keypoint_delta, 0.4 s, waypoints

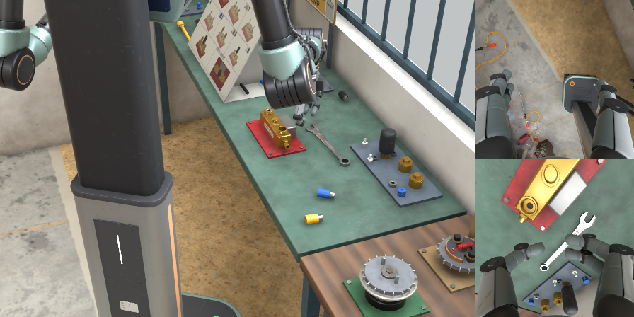R 172 956 1485, 3 100 5, 45 -6 89, 28, tips 0 -23 129, 12 22 130, -12 22 131. L -418 848 1616, -2 97 26, 96 8 -25, 126, tips 0 75 145, 12 -74 147, -12 -74 147. Base. Camera 1043, -1 59 81, 100 1 0

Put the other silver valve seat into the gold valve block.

R613501397493498491500501498t500500500i500499500m500500500 L500500500 B500500500
